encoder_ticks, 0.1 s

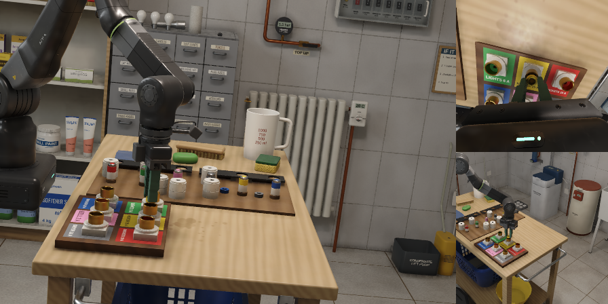R joints 35 43 80 0 56 -53, 454 -363 936, 0 0 -100, 30 -95 0, 23. Torso joints 476. Base. Camera 502 -1957 1447, 7 97 -24, 99 -4 10
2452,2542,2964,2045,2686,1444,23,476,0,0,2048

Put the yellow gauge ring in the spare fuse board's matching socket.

2451,2544,2966,2044,2681,1446,17,476,0,0,2048
